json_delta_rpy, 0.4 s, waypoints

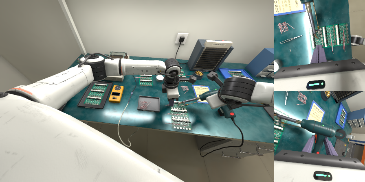R 567 -212 117, 56 -32 -76, 43 -67 60, 43. L 515 -2 24, 8 -23 -97, -93 -36 1, 1. Base. Head 27 50. Camera 139 35 519, 57 29 -76, 45 -89 0

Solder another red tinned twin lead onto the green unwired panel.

{"right": {"position": {"x": -0.3, "y": 0.1, "z": 0.4}, "rotation": {"roll": 0.3, "pitch": 0.0, "yaw": 0.2}, "grip": 0.29}, "left": {"position": {"x": -0.2, "y": 0.1, "z": -1.1}, "rotation": {"roll": -0.1, "pitch": 0.2, "yaw": -0.2}, "grip": 0.07}, "head": {"pan": -0.2, "tilt": 0.0}}
